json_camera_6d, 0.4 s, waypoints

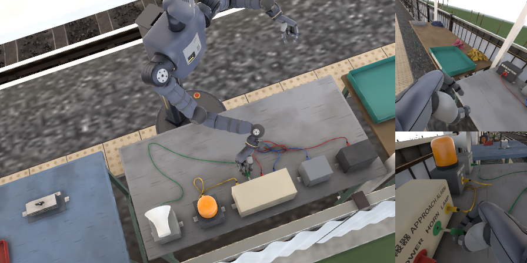R 248 208 1948, 27 89 37, -95 31 -5, 3, tips 16 35 125, 16 60 126, 7 45 64, -10 43 57, -22 41 52. L 472 -465 1991, 10 95 30, -99 8 6, 13, tips 15 -27 124, 15 -67 125, 7 -44 74, -10 -40 66, -21 -39 60. Base. Camera 1930, -9 -40 -91
{"right": {"position": [0.248, 0.208, 1.948], "rotation": [0.155, 0.338, -0.928, -0.951, 0.306, -0.047], "gripper": 0.003, "thumb": [0.016, 0.035, 0.125], "index": [0.016, 0.060, 0.126], "middle": [0.007, 0.045, 0.064], "ring": [-0.010, 0.043, 0.057], "little": [-0.022, 0.041, 0.052]}, "left": {"position": [0.472, -0.465, 1.991], "rotation": [-0.034, 0.309, -0.950, -0.995, 0.081, 0.062], "gripper": 0.013, "thumb": [0.015, -0.027, 0.124], "index": [0.015, -0.067, 0.125], "middle": [0.007, -0.044, 0.074], "ring": [-0.010, -0.040, 0.066], "little": [-0.021, -0.039, 0.060]}, "base": [0.000, 0.000, 0.000]}

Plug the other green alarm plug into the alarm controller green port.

{"right": {"position": [0.251, 0.217, 1.943], "rotation": [0.143, 0.336, -0.931, -0.955, 0.294, -0.040], "gripper": 0.000, "thumb": [0.017, 0.042, 0.123], "index": [0.017, 0.052, 0.123], "middle": [0.007, 0.045, 0.064], "ring": [-0.010, 0.043, 0.056], "little": [-0.022, 0.041, 0.052]}, "left": {"position": [0.472, -0.464, 1.991], "rotation": [-0.034, 0.310, -0.950, -0.995, 0.080, 0.062], "gripper": 0.013, "thumb": [0.015, -0.028, 0.124], "index": [0.015, -0.067, 0.125], "middle": [0.006, -0.044, 0.074], "ring": [-0.010, -0.040, 0.065], "little": [-0.021, -0.039, 0.060]}, "base": [0.000, 0.000, 0.000]}
